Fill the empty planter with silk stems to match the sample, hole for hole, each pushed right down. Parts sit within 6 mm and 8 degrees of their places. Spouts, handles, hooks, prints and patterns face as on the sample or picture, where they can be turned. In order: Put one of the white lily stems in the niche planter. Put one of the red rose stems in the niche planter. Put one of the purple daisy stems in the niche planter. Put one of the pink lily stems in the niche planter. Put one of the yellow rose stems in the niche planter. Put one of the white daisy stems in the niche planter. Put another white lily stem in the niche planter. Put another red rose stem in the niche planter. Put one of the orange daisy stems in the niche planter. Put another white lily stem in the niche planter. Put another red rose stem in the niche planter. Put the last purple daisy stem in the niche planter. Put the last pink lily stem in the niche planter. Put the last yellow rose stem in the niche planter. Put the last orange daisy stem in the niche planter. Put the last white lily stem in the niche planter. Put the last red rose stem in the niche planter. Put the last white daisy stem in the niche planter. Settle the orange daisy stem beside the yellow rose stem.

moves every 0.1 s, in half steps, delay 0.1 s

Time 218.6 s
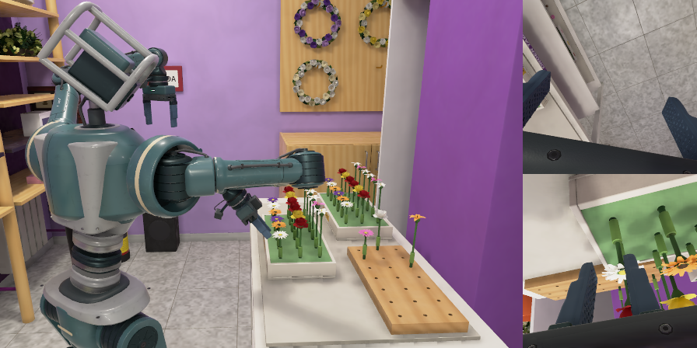C515 R507620522561579504494500600028e529558476 L415545572499600500416500554110e343508572

R569472440e518476389
R580476434
R581478432
R581478432
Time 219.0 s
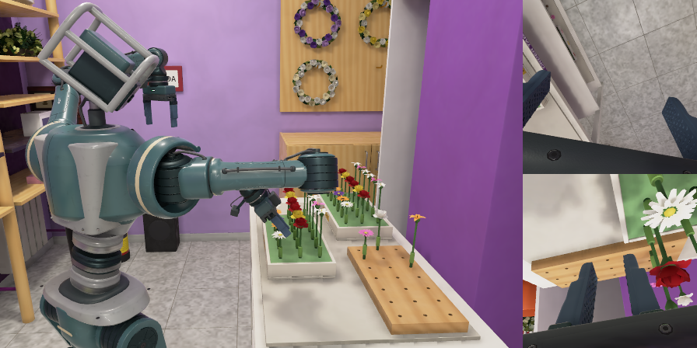C515 R522614508561579504494500600028e533553452 L415545572499600500416500554110e343509572

R583478433
R583478433
R581480432
R573482441
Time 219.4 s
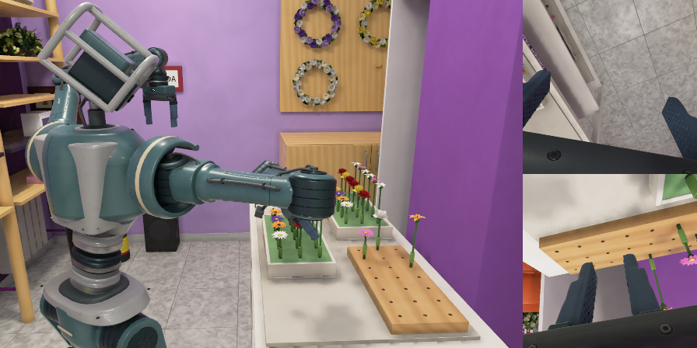C515 R540609493561579504494500600028e527556422 L415545572499600500416500554110e343509572

R563484449498500500500
R544488464
R527492479
R512496490
